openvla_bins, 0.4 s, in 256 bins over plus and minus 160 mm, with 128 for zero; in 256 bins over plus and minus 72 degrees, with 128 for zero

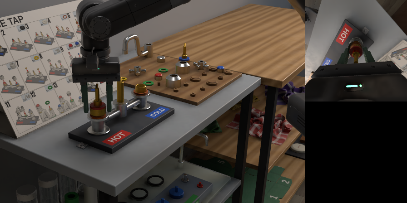R -134 13 1127, -1 92 40, -99 4 -12, 45. Base. Camera 546, 1 -92 -40

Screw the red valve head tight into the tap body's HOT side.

129 129 128 128 47 93 11 128 128 128
